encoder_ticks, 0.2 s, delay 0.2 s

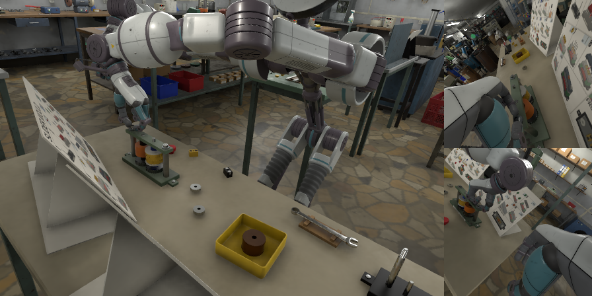R joints 10 79 47 115 92 -79 -1, 574 -531 202, 0 0 -100, 94 35 0, 44, tips 21 26 153, 30 90 155, 6 90 154. L joints 140 -15 -111 64 112 -113 172, 686 -229 110, 0 0 -100, 17 -98 0, 5, tips 24 -40 133, 26 -77 136, 8 -54 92. Torso joints 348. Base. Camera 1152 532 514, -67 -57 -47, -67 74 7
2160,2947,2585,3357,3091,1152,2031,44,21,26,153,30,90,155,6,90,154,3643,1877,788,2776,3323,765,4006,5,24,-40,133,26,-77,136,8,-54,92,348,0,0,2048

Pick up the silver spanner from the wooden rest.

2159,2949,2583,3357,3091,1155,2033,44,21,26,153,30,90,155,6,90,154,3747,1806,587,2729,3578,863,4009,5,24,-40,132,26,-76,136,8,-55,92,349,0,0,2048
